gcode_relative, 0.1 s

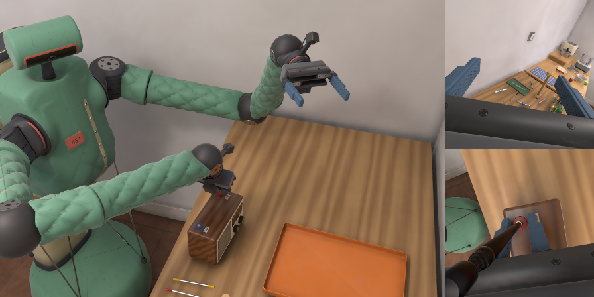R 677 4 142, -4 43 -90, 100 8 0, 25. L 937 31 535, 72 -69 -7, -68 -73 7, 110. Base. Camera 1190 -929 1171, -37 68 -63, 88 47 0

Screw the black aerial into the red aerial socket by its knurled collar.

T1 G91 G1 X0.5 Y-0.1 Z-0.2 A0.0 B0.1 C10.4 S24.6
